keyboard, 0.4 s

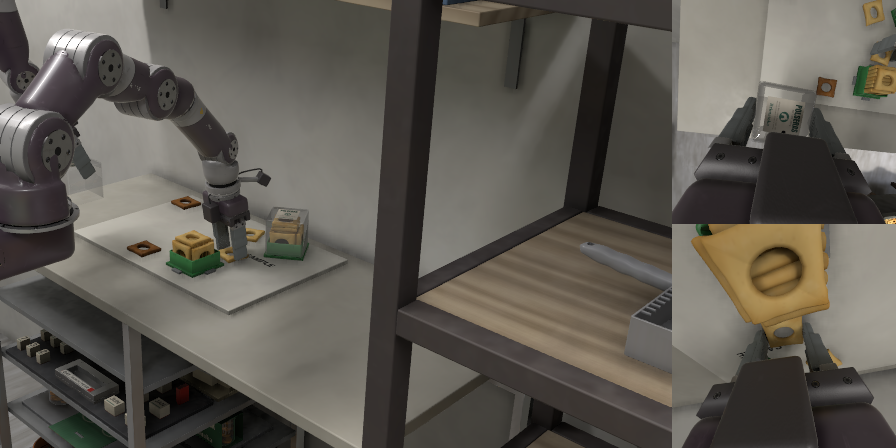R -180 766 1698, 11 99 10, -65 0 76, 51. L -500 616 1740, 31 89 32, 72 0 -69, 76. Base. Camera 796, 2 38 92, 100 -5 0

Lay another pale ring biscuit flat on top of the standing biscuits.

R> a1 r39 s1 x2 L> x2
